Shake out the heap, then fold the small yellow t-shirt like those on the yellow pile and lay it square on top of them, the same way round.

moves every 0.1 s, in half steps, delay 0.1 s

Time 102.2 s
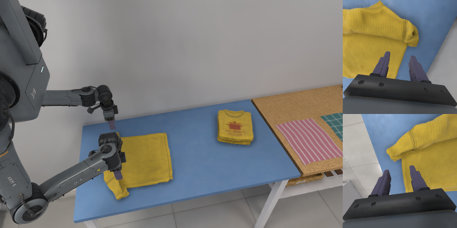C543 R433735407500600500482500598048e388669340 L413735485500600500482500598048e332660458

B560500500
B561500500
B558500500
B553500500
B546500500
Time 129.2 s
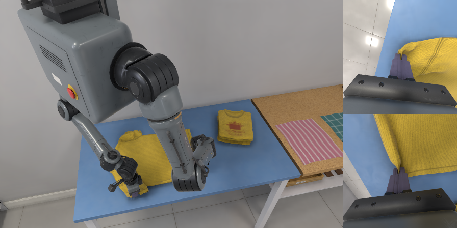C543 R520767427500600499482501598004e502665356 L442763396500600500465500594004e381668449

R497484512 L495458528500508500500
R497486514 L493462534500508500500
R499486514498500499500 L495466539498508499500
R498488516494500500500 L493472540494506500500
R497490518490500498500 L492476542490506498500
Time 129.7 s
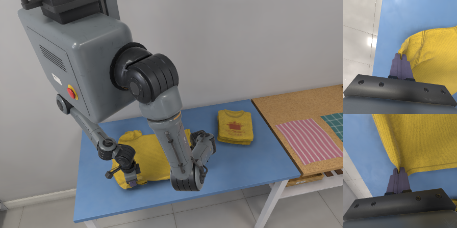C543 R519763431501600498481502598004e501666358 L441752405501600498472502596004e374668460

R496492520488500497500 L491480544491506496500
R495494517487500499500 L494484547491506496500
R497494518490500498500 L494486547490506498500
R497494518490500498500 L492488546490506498500
R495496517488500497500 L492492546491506496500
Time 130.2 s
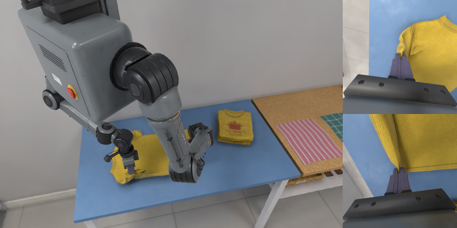C543 R518761436502599488482512598004e500667367 L438746418502599488477512597004e358663459

R496498520488500497500 L493496549491506496500
R496500520490500498500 L493500549490506498500
R499500519490500498500 L493502549490506498500
R497500518488500497500 L493506549490506498500
R496502520490500498500 L493508551490506498500
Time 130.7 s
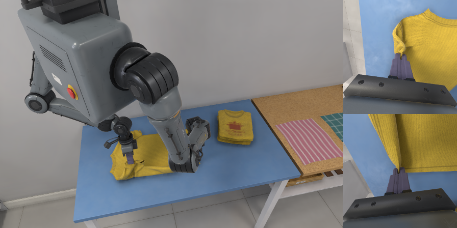C543 R518760441504598478482522596004e500667378 L436746431504598479483522596004e351657445

R496504520490500498500 L492512548489506500500
R497504518488500497500 L492516546489506500500
R497504518488500497500 L492520546489506500500
R497506518490500498500 L491522544489506500500
R498510516488500497500 L493526540487506499500
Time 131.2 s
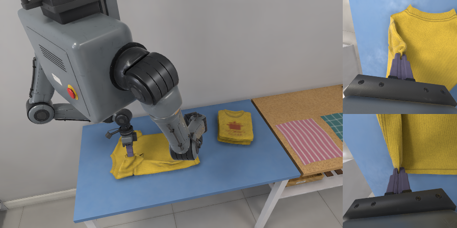C543 R516762447506595468483532593004e501666390 L434750444504595469489532594004e363659431

R497512514488500497500 L496532537487506499500
R499512514488500497500 L497536533487508499500
R497512512487500499500 L495538528487508499500
R496514511486500499500 L497540523487508499500
R497516507486500497500 L497542518487508499500
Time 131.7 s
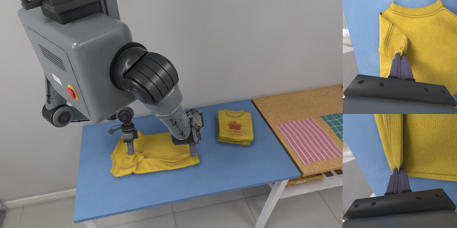C543 R516765450507590457483543589004e501660407 L432760453502590457495543590004e377665436

R500512504490500498500 L497536512489506500500
R502508501492500499500 L498526506491504501500
L500514500
hold
L500502500
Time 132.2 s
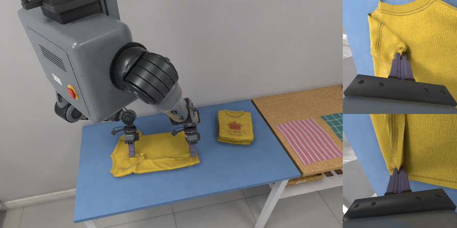C543 R516767451509586451484550585004e499654418 L432767456500587450499550587004e381668443

hold
hold
hold
R499504497 L501502498
R501506496500500500515 L500506496500500500515
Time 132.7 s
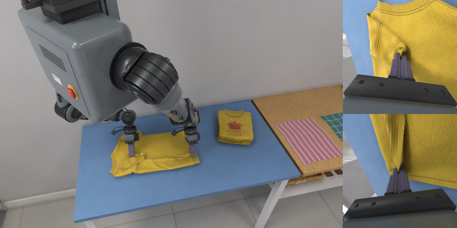C543 R516768451509586451484550585004e499654419 L432767455500587450499550587004e381668444

R501504498
hold
hold
hold
hold
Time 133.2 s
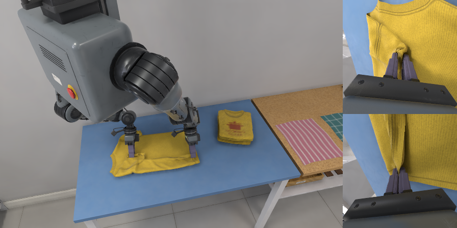C543 R516769451509587451484550585013e499654419 L432768455500587450499550587019e381668444

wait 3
L500500500500500500503
R499498502500500500503 L500498500
R498492506 L500492504
R498484510e507506488 L501482509
R499474514e509508484 L502472516
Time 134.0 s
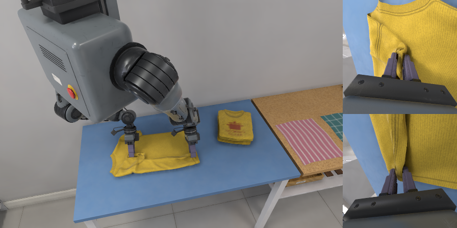C543 R515767452509587451484550585019e499655418 L432766456500587450499550587022e382668443

R499464519e507508481 L501466520500500500497
R497464518e504506484 L500466522
R498472516 L500472517
R499484508 L501484509
L499496502
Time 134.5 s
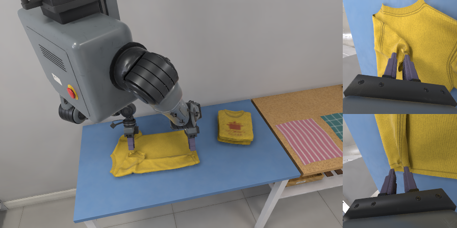C543 R515759456509587451484550585022e500656414 L432758461501587450499550587019e388667440

hold
hold
hold
L501500498500500500503
hold
L500500500
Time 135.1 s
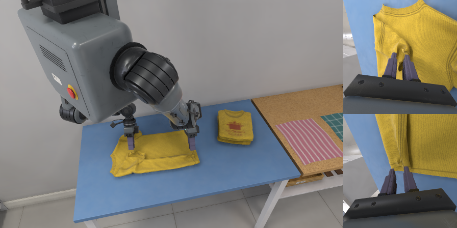C543 R515759456509586451484550585022e500656414 L432758460500587450499550587022e388667440

hold
R499500502 L499500502
R496496505506496502500 L498494506504496501500
R491488507509492504505 L493488512510490502505
R487482506515490506500 L489482517516484504500
R482476512521488506508 L486476525519480506503
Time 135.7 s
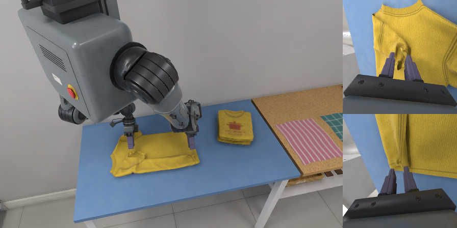C543 R513757457509589455480545587022e500660407 L431757462502589455494545589027e384666436

R484474513521486506500 L486474529521478506500
R485474516520484508512 L484474528521478506504
R483472517520484508500 L484474528522478504500
R483472515520486508503 L486472529522478504503
R482472512520486508500 L484472528523478507500
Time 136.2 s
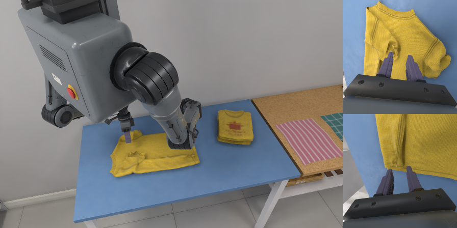C543 R509749461507597476465525590037e497666393 L427749470504597475472525593037e369661432

R484472513521486506504 L484472528524478505504
R481472516520486508500 L483472528522478504500
R481474514520486508500 L485472526520480504500
R487478512517488507500 L489478522517484505500
R491484507511492504500e503502488 L491484516514488503500
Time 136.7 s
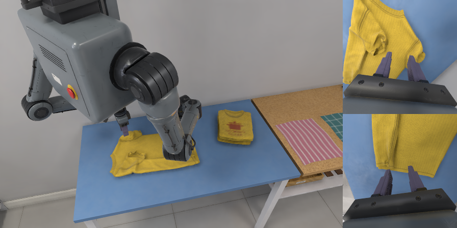C543 R504741465502600496452504587041e494668385 L423741478501600495453505588041e349655441

R495492507506496502500e506500496 L494492509
hold
hold
R500500500
L500500500500498500500 B501500501
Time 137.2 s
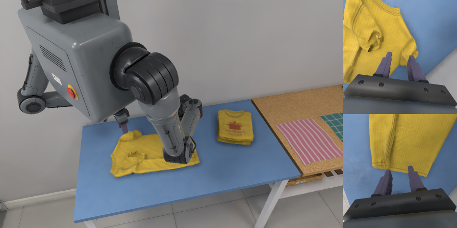C543 R503740466500600500449500586041e495668384 L422740479500600500450500586041e346654444

B506500510
L500500500500500500500 B516500527
B526501544
B533502556
B535502560
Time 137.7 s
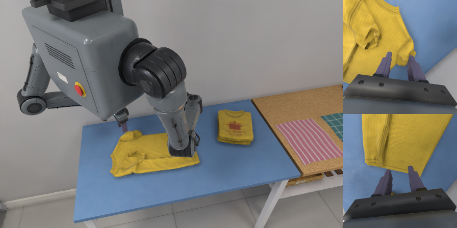C543 R503740479501600500441501581041e504668400 L420740484500600500441500581041e349654442

B533502556
B527501545
B517501529
B506500512
hold
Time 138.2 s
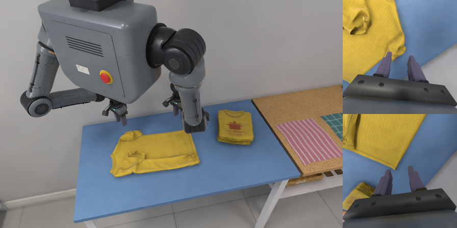C543 R499740502501600500428501570041e512668421 L417740493501600500428500570041e353654439

hold
R500500500502500501500
hold
hold
hold
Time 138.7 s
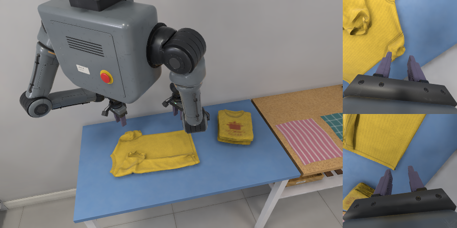C543 R499740501500600500428500570041e512668420 L417740492500600500428500570041e353654439

L500500500500502500503
R502502501500504500500 L499502502500506500500
R502506501500510500503 L499506504500512500505
R504510501500516500500 L499510508500520500500
R504512500500522500500 L499512508500526500500
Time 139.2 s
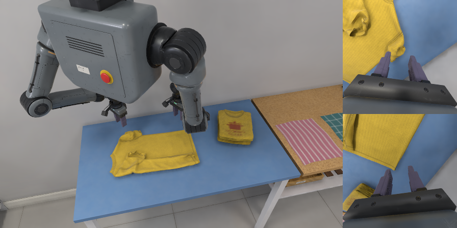C543 R499741501500600500432500573041e513668420 L417741493500600500434500575046e352655441

R506512500500524500500 L498512510500530500500
R504512501500522500500 L496512509500530500504
R504512501500522500500 L496512509500528500500
R504512501500522500500 L498512510500528500500
R506512500500522500500 L499512508500530500500
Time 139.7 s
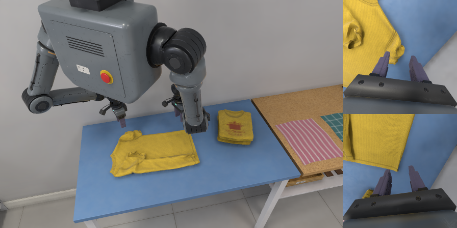C543 R500744501500600500450500586044e513668419 L416744496500600500456500590050e350656449

R506512500500522500503 L499512508500530500504
R506512500500522500500 L498512510500528500500
R504512501500524500500 L499512508500528500500
R504512501500524500500 L498512510500528500500
R504512501502522501500 L498512510500528500503
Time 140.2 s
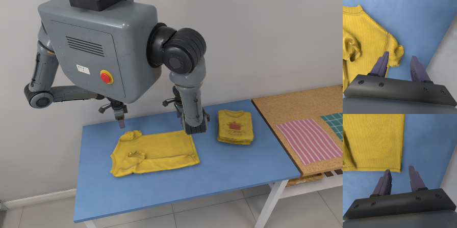C543 R502748501500600499470500595047e512668418 L416748498500600500483500599054e348656458

R506510502502516501500 L499510508500524500500
R504506500500512500500 L499508504500516500500
R502502501 L499504502500508500500
hold
hold
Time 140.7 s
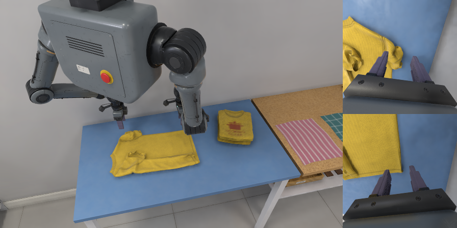C543 R503750502500600500482500598047e512668418 L415750499500600500499500600057e347656462

R510510502501500498497 L511510504500496500495
R517524505501500498494 L520524510500494500485
R524538505 L527538513498490499500
R524550505500500500496 L525548512498488499482
R518556503e518490531 L519554507500492500500
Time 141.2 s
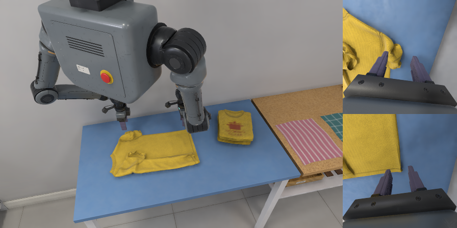C543 R507756503501600500481500598039e515667422 L420756502500600499493501600044e354660465

R510556502e513490533 L511554504503496499500
R504548500 L506544502
R500536500 L500532500
R500518500 L500518500
L500506500500500500500
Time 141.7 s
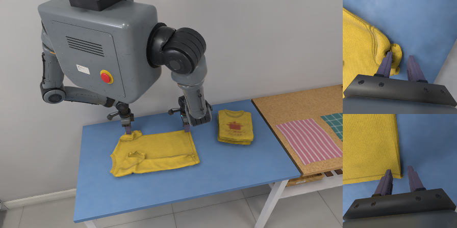C543 R509769503501600500482500598039e516665429 L422768502500600500490500600039e358661469

hold
hold
hold
hold
R500502500
R500504500
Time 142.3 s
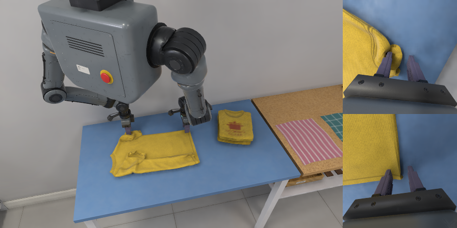C543 R509769503501600500482500598039e516665429 L422769502500600500490500600039e358661469

R500504500 L500502500
R500504500
R500506500
hold
R500504500 L500502500
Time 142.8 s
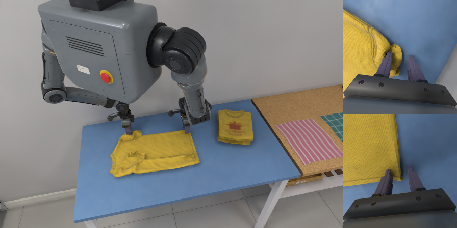C543 R509771503501600500482500598039e516665430 L422769502500600500490500600039e358661469

R499506502
R500504500500500500493 L500502500500500500493
R501500498 L499500502
R502500494500502500486 L500500500500500500487
R500502494
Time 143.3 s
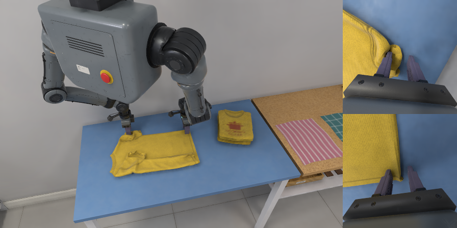C543 R509771502501600500482500598033e516665430 L422769503500600500490500600039e358662469

R500500494500500500486 L500500500500500500480
R500500494
R502502494500500500493 L500500500500500500494
R503506493
R500506494500500500496 L500502500500500500496
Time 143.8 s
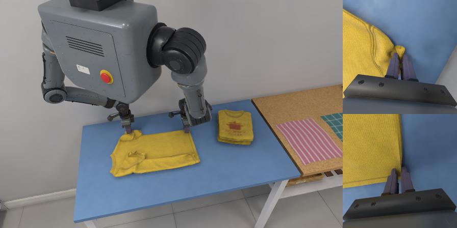C543 R509772501501600500482500598012e516665428 L422769503500600500490500600013e358662469

R501506492
R501506492500500500495 L500502500500500500495
R502506490
R501506492 L501502498
hold
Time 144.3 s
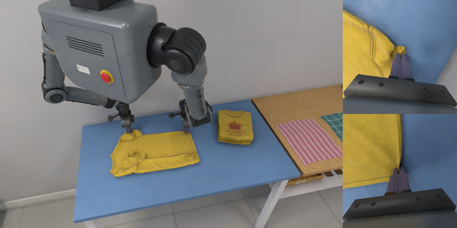C543 R510772500500600501482499598003e517666427 L422770503500600500490500600003e358662469

hold
R500504494 L498502499
hold
L501502498
hold
hold
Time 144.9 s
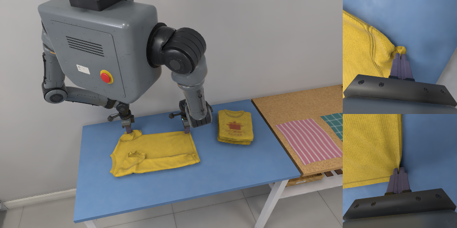C543 R510772499501600501482500598003e517666426 L422770503500600500490500600003e358662469

hold
hold
hold
hold
hold
hold
hold
hold
hold
hold
hold
L499502497
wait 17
R500502496 L499488497
R500496496 L500476496500498500500
R500490496 L501464492499496502500
R501486496 L503454488499496502500
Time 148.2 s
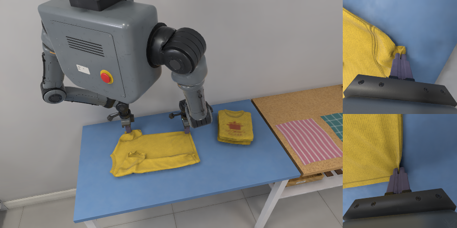C543 R510771499501600500482500598003e517666425 L422767502500600500489500599003e356661467

R502484494497498501500 L504452480500496500500
R501484492 L504456474500496500500
R502484490502500501500 L506460470502496501500
R503486488506502500500 L508464464504496501500
R501490486508500501500 L509468461508498501500
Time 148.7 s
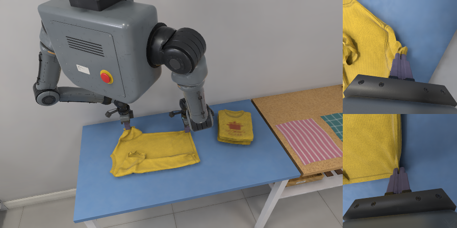C543 R510767497500600501482499598003e518667419 L424754495500600501485499599003e351658461

R501490487512500503500 L510472459513498501500
R503490488514500503500 L510476459513498501500
R503492486512500503500 L510480454512496503500
R503494486512500503500 L510484452512496503500
R501494486512500503500 L508488452512498503500
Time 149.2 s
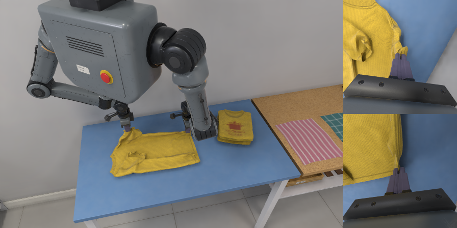C543 R511764493498599512482488598003e521667408 L426747483498599512483488598003e346654477

R502496484512500503500 L509492450512498503500
R504498484514500501500 L508498447512496503500
R504500484514500501500 L507502449512496503500
R502500484512500503500 L505506448512498503500
R501500486514500503500 L507510449511498504500
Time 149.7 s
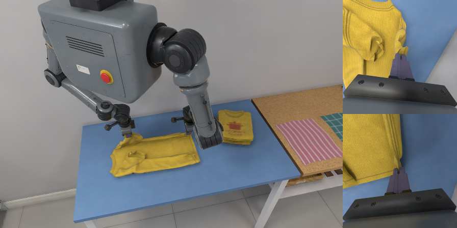C543 R511763489496597523482476595003e524666397 L429746470495597523480476595003e364658497

R503502486514500503500e516492470 L507516451513496505500
R501506486514500503500 L506522453513496505500
R503508488514500501500 L507526460514498503500
R500510489516500502500 L505532461514496503500
R502510490516500504500 L505538465514496503500
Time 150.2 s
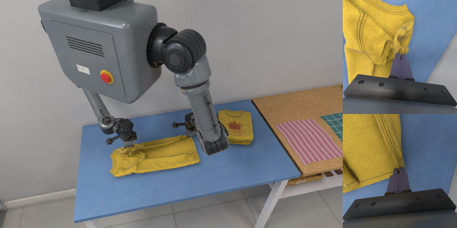C543 R512765485493593536483463591003e527665390 L431752458491593536478463590003e387664495

R502512490516500504500 L504542474514496503500
R502514494514502501500 L503542482514496503500
R500514496513500501500 L503536488511498504500
R498508499510500502500 L502526494507498503500
R500504500 L500514500
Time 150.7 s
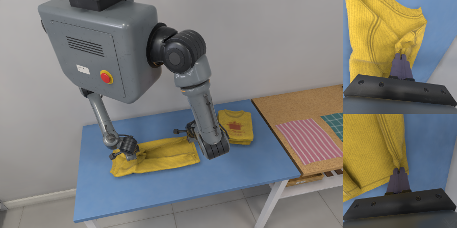C543 R512768483491587548484451586003e526664386 L432762452487587547477451584003e394668482

L498504499502500501500
hold
hold
hold
hold
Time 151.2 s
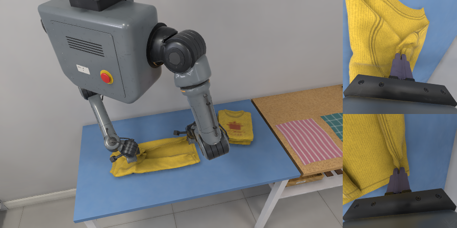C543 R512768483491587549484450585003e526664386 L432763452486587548477450584003e394668481

L499500502
hold
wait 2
R501500498 L502502501
R501502496 L499506502
R502502494 L499512502
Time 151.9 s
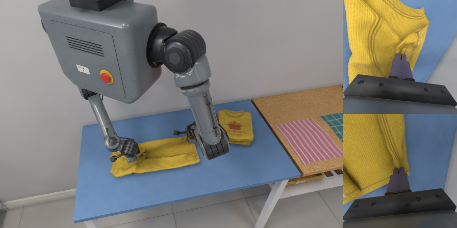C543 R512768483491587549484450585003e526664386 L432764453486587548477450584003e394668481

R503502493 L499514502
R501502492 L500512500
R502502494503500499500 L500508500
R501500498
L499502502501500498500
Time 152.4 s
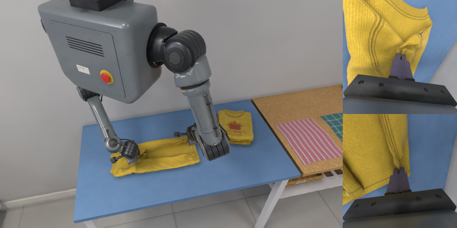C543 R513769481491586550484450585003e526664385 L432767453486587548477450584003e393669479

hold
L500500500
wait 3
R498500499500500500516 L500500500500500500517
hold
R500500500
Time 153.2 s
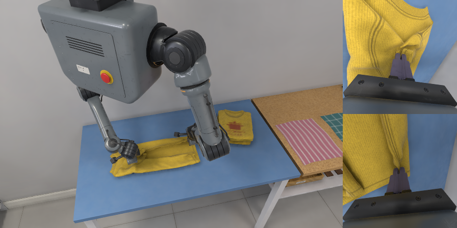C543 R513769481491586550484450585003e526664385 L432767453487587548476450584003e393669479

hold
hold
hold
hold
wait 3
R501496498 L501496498
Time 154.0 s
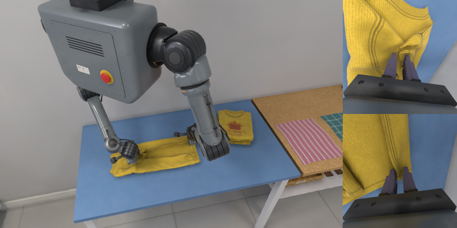C543 R513769481491586550484450585019e526664385 L432767453487587548476450583019e393669479

R500488494 L502488494
R501478486 L505478487
R504468480 L506468481
R506462479 L506462479
R504462478e523480468 L506460479
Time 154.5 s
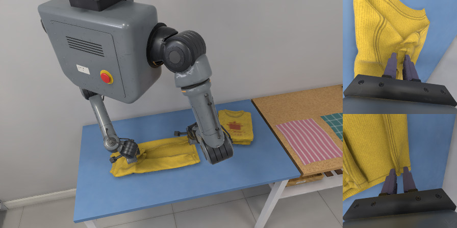C543 R514762477491586550484450585019e528661378 L433760449487587548476450584020e397668482

R502470484e520484478 L504470484
L501488492
hold
hold
R501500498 L502500501
